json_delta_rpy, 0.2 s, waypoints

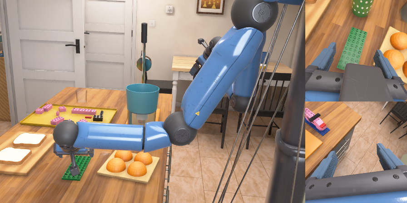R 311 -540 267, 43 -60 -67, -54 -77 34, 94. L 600 224 83, 30 -69 -66, -92 -40 0, 94. Base. Camera 87 1058 599, 27 -91 -32, -95 -30 5

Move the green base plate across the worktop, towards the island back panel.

{"right": {"position": {"x": -0.2, "y": -0.3, "z": -0.1}}, "left": {"position": {"x": 14.4, "y": -18.7, "z": -22.3}, "rotation": {"roll": 0.5, "pitch": 0.2, "yaw": -8.5}}, "base": {"forward": 0.0, "left": -0.1, "turn_left": 0.0}}
